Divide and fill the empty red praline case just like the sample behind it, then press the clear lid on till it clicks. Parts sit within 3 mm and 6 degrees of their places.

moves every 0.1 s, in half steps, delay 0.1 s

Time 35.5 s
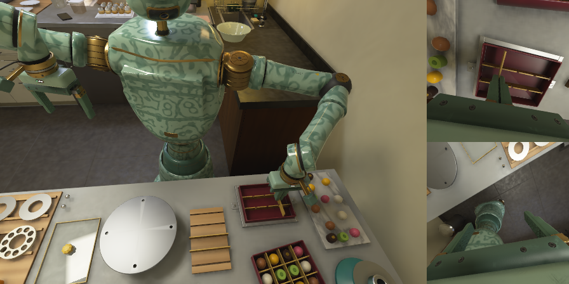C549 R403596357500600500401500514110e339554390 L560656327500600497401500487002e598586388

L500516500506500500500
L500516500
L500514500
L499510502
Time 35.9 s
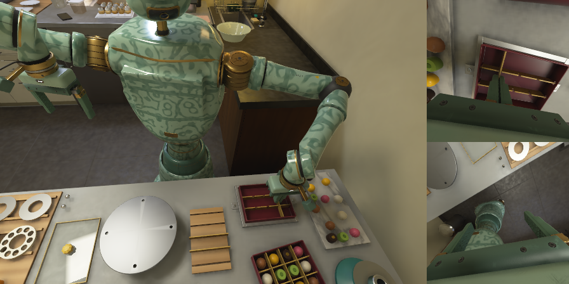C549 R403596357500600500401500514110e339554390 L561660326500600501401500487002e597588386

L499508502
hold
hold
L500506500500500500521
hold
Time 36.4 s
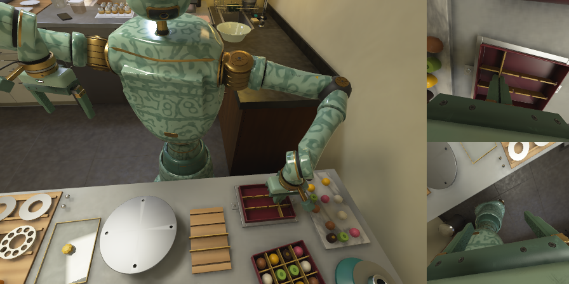C549 R403596357500600500401500514110e339554390 L560661326500600500401500487002e597588385

L500504500
hold
L499494502
L500484500
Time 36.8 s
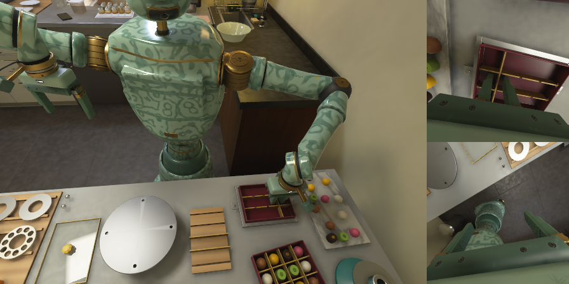C549 R403596357500600500401500514110e339554390 L560661326500600500401500487023e597588385

L500472500
L494462498500506500500
L487454495500514500500
L475458487500524500500
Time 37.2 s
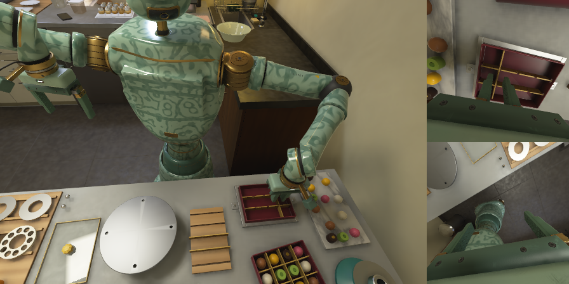C549 R403596357500600500401500514110e339554390 L560656326500600500401500489023e597587386

L466468482500532500500
L459480478500534500500
L455488476500536500500e484500454
L453494478500536500500
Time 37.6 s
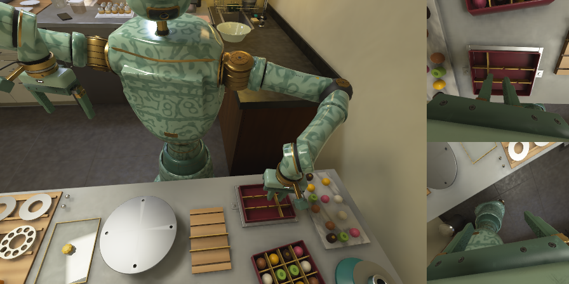C549 R403596357500600500401500514110e339554390 L553649322500600500401500510023e596588380

L453496476500536500500
L453500476500536500500
L453500476500536500500
L455498478500534500500
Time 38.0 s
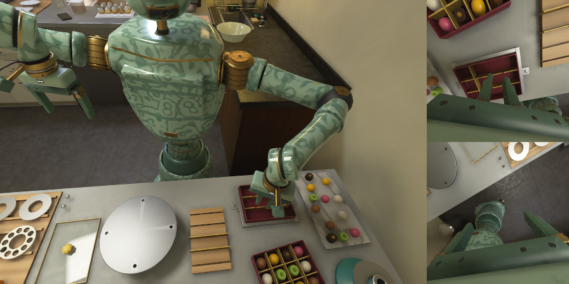C549 R403596357500600500401500514110e339553390 L543648317500600500407500537023e591588370

L455498478499534502500
L453500476499536502500
L453500476500536500500
L453498476500536500500
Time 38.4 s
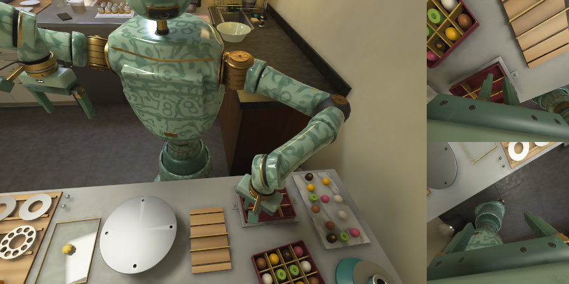C549 R403596357500600500401500514110e339553390 L532648311500600501422499563023e584589358

L453498478498536499500
L455500478498534499500
L455500476499534502500
L453498476499536502500
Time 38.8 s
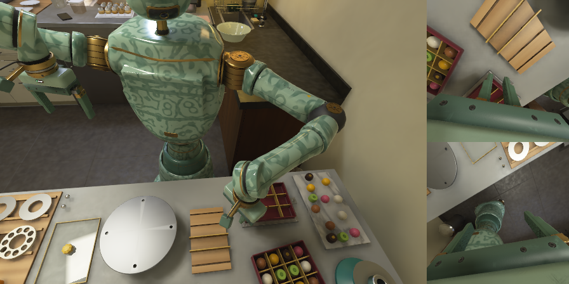C549 R403596357500600500401500514110e339553390 L523648306501600500439500579023e578589352

L453498476500536500500
L453498478500536500500
L453500478500536500500
L455500476498534499500
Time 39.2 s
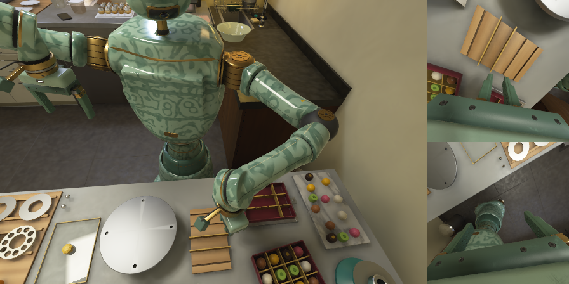C549 R403596357500600500401500514110e339553390 L511648300500600501466499594023e567588342

L459500478497532501500
L469510485499524502500
L480520491500514500500
L491524497500506500500
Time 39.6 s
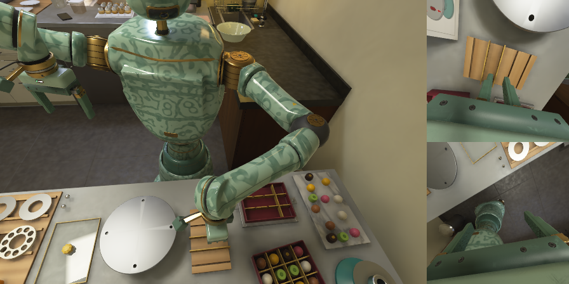C549 R403596357500600500401500514110e339553390 L504649296500600500485500599023e562588339

L498520499
L499512502
hold
L500500500
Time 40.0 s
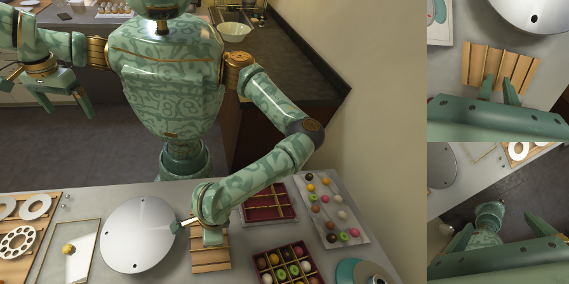C549 R403596357500600500401500514110e339553390 L503654296500600501488499599023e560590338

hold
hold
hold
L499508502
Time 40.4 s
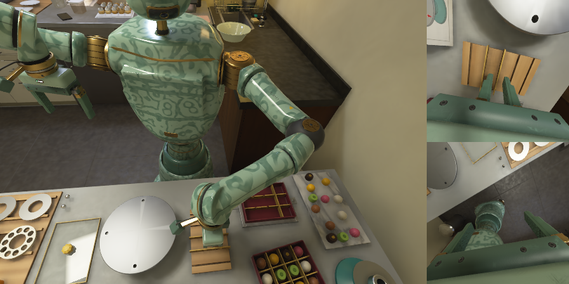C549 R403596357500600500401500514110e339553390 L503654295500600501488500599023e560590338

L499516502
L502522501
L502524501
L499518502
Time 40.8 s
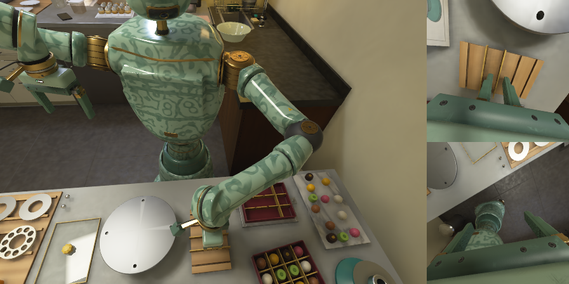C549 R403596357500600500401500514110e339553390 L503658295500600501488499599023e560592338

L499512502
L500506500
L500502500
hold
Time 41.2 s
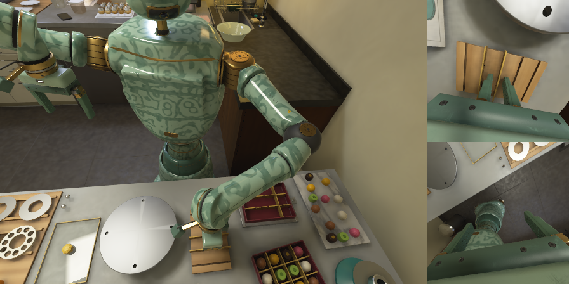C549 R403596357500600500401500514110e339553390 L503660295500600501488500599023e559594338

hold
L500498500500500500478
hold
hold
hold
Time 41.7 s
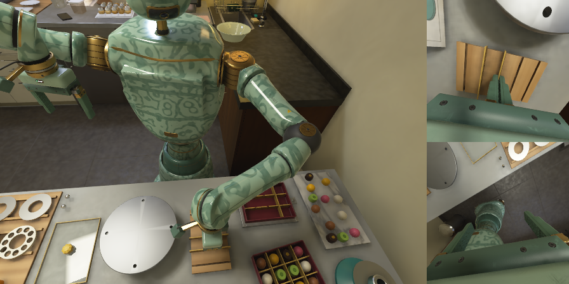C549 R403596357500600500401500514110e339553390 L503660295500600501488499599002e559593338

hold
hold
L501488503
L501474503
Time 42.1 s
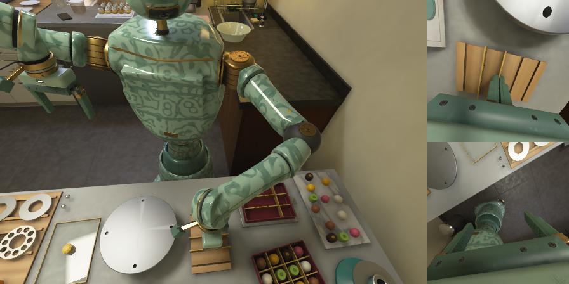C549 R403596357500600500401500514110e339553390 L503660295500600501488499599002e560593338

L505464504500494500500
L509460505498486499500
L518462510498476499500
L526466515500468500500
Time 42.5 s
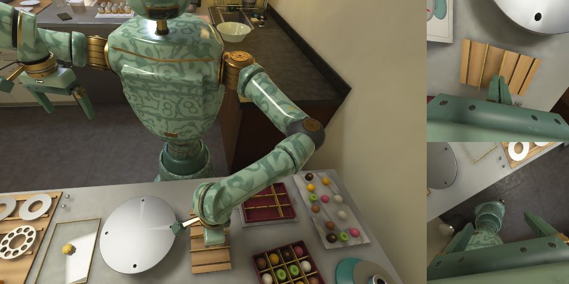C549 R403596357500600500401500514110e339553390 L504653296500600500483500599002e561590339

L531476519499466502500
L535484522497466501500
L536490525498464499500
L538494524500464500500
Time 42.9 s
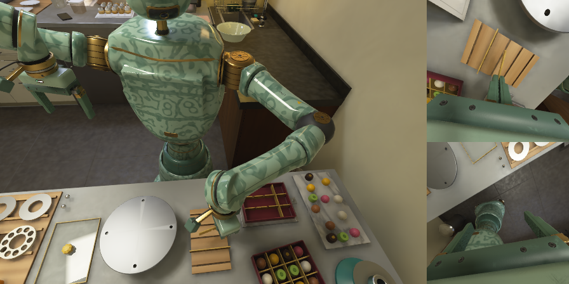C549 R403596357500600500401500514110e339554390 L510648300500600499459501591002e568588343

L538498524500466500500
L538498524500464500500
L537498523498464499500
L538500524498464499500
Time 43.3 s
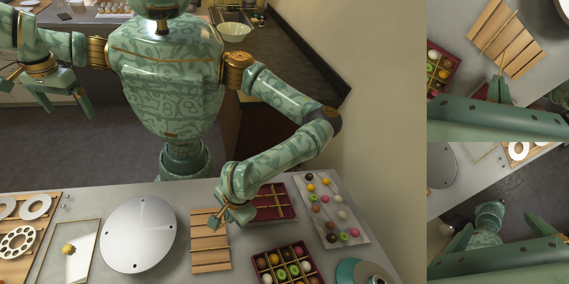C549 R403596357500600500401500514110e339554390 L518647305500600498436502577002e576589350

L538500524499466502500
L538500524499466502500
L538498524497466501500
L538500524498464499500
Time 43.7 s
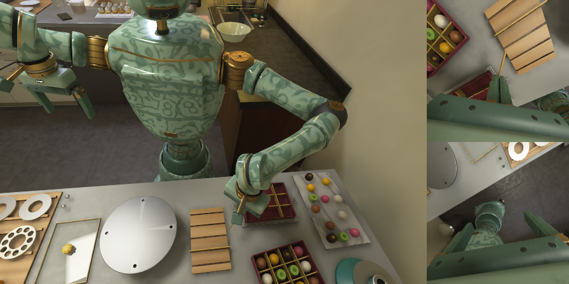C549 R403596357500600500401500514110e339554390 L527647310500600497418502557002e583589357

L537500523500464500500
L537498523499464502500
L538498524499466502500
L538500524499466502500
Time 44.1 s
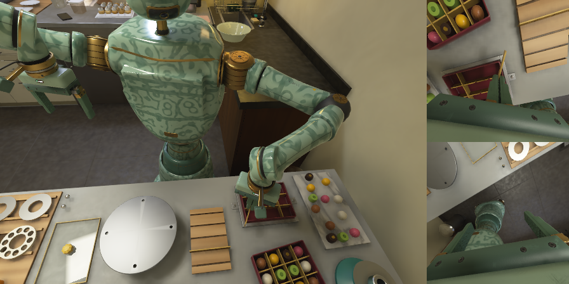C549 R403596357500600500401500514110e339554390 L536647316500600495405502530002e590589368

L538500526497466501500
L538500526497464501500
L538498524499464502500
L537500523499468502500
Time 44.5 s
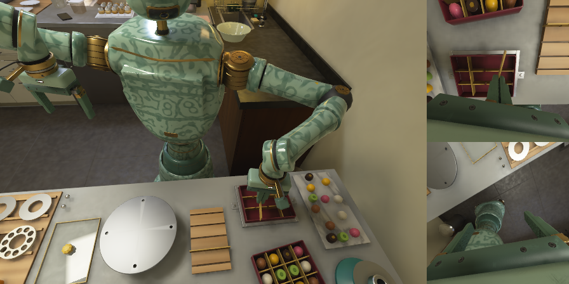C549 R403596357500600500401500514110e339554390 L543647320500600494400501507002e593588375

L531504519500476500500
L526510515500484500500
L514516509
L505518504
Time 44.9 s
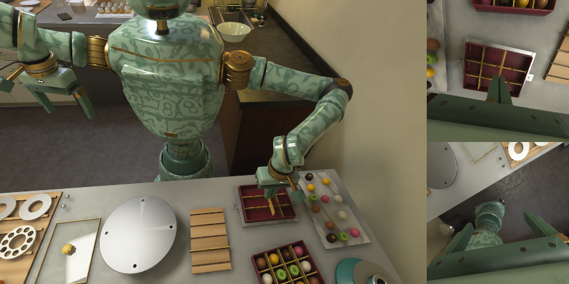C549 R403596357500600500401500514110e339553390 L550648324501600494401500488002e596587382

L499512502500500500500
hold
L500500500
L500500500
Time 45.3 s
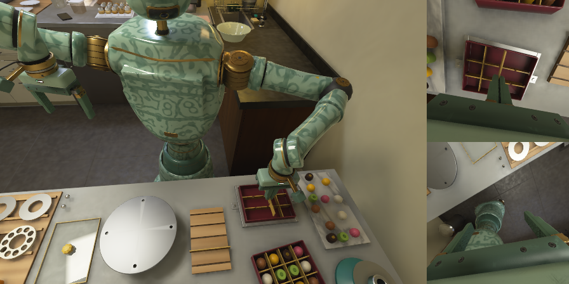C549 R403596357500600500401500514110e339553390 L551651325501600494401500488002e596587383

hold
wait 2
L501504503
L501510503
L499512502
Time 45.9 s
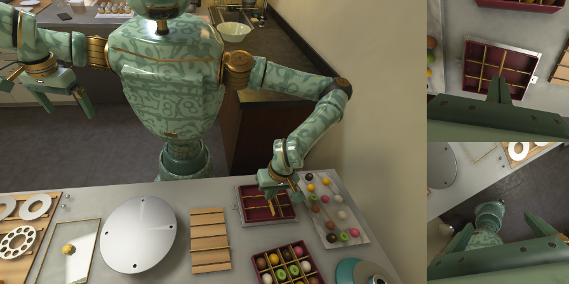C549 R403596357500600500401500514110e339553390 L551652325501600494401500488002e596587383

L500512500
L499508502
L500504506
L500504506
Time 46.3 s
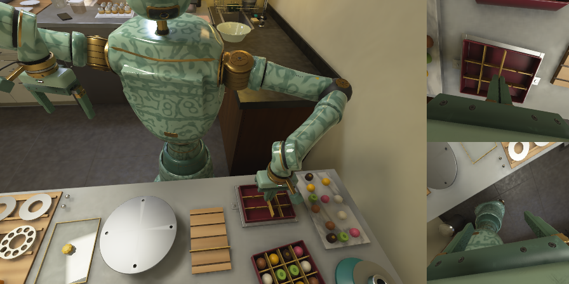C549 R403596357500600500401500514110e339553390 L551654325501600494401500488002e596588383

L499508502504500501500
L498510499506500502500
L501510498508500501500
L501512498508500501500
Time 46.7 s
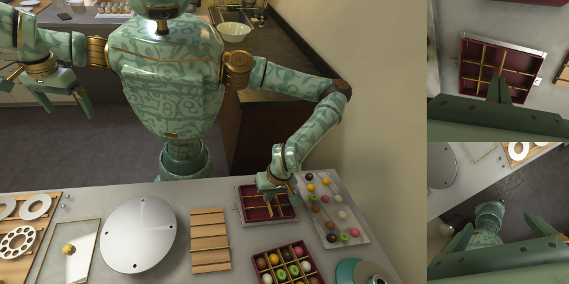C549 R403596357500600500401500514110e339553390 L551656325500600496401500488002e596588382

L500516500506500500500
L500516500
L500514500
L500512500
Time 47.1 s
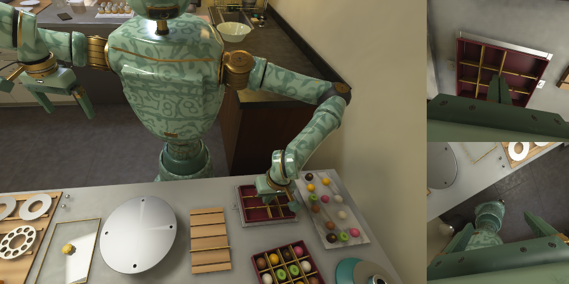C549 R403596357500600500401500514110e339553390 L551660325500600500401500488002e595589380

L499508502
hold
hold
L499502502500500500521
hold
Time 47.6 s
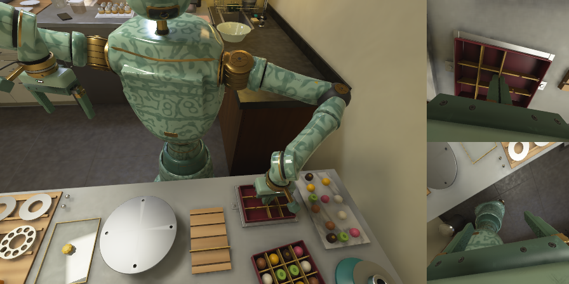C549 R403596357500600500401500514110e339553390 L551661325500600500401500488002e595590379

hold
hold
L500496500
L502486501
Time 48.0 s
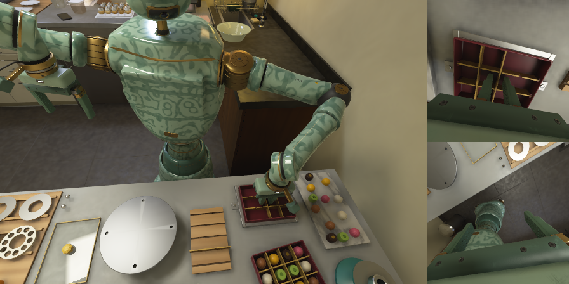C549 R403596357500600500401500514110e339553390 L551661325500600500401500488023e595590379

L500474500
L495462496500506500500
L490454492500512500500
L480458485500522500500
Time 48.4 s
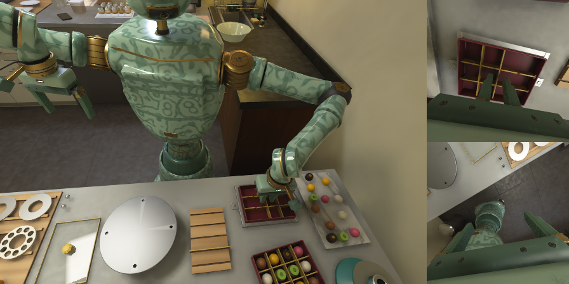C549 R403596357500600500401500514110e339553390 L550656325500600500401500489023e595589380

L472470478500532500500
L467480472500536500500e484498461
L464488471500536500500e479496455
L464492471500536500500
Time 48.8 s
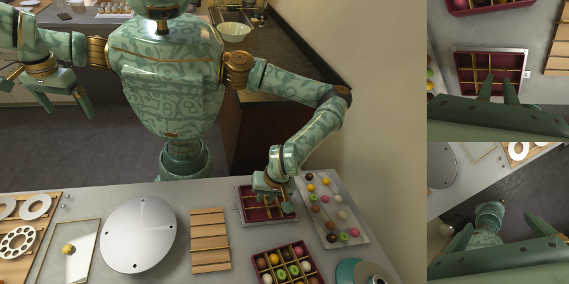C549 R403596357500600500401500514110e339553390 L545649320500600500401500511023e593589374

L464496471500536500500
L462498470500534500500
L462500470500536500500
L462500470499536502500
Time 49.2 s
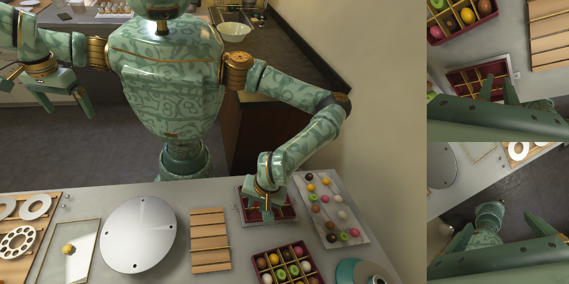C549 R403596357500600500401500514110e339554390 L536648313500600501408500540023e586589361

L462498470499534502500
L462498470498536499500
L462500470498536499500
L464500471500536500500
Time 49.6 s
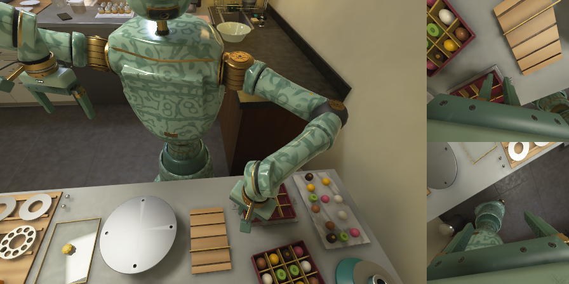C549 R403596357500600500401500514110e339554390 L528648307500600501420500560023e581589355

L464498471500536500500
L462498470497534501500
L462498470497534501500
L462500470500536500500
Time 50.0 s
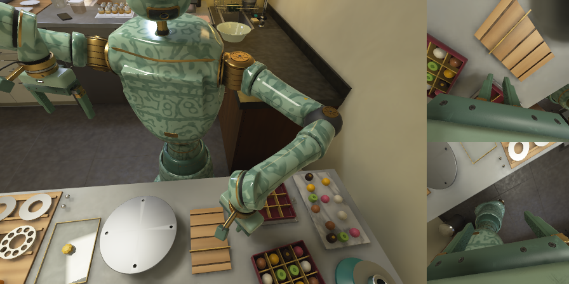C549 R403596357500600500401500514110e339554390 L519648299500600500442500581023e572588346

L464500471500536500500
L462498468500536500500
L464498471500534500500
L462498470498534499500
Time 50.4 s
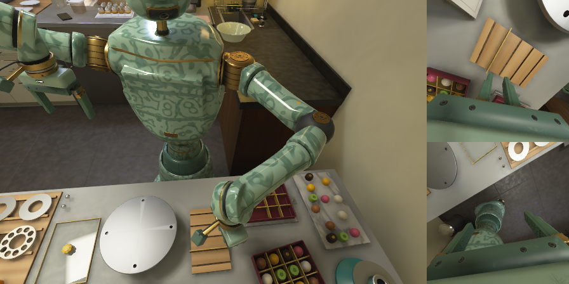C549 R403596357500600500401500514110e339554390 L512648293500600501463499593023e565588341

L465502473497534501500
L473510480499526502500
L485520489500514500500
L493524496
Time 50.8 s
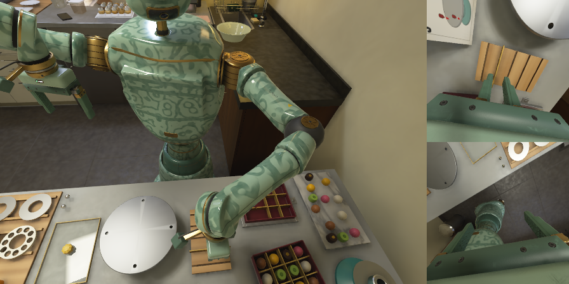C549 R403596357500600500401500514110e339554390 L505649287500600501485499599023e557587336

L498520499
L500512500
hold
hold
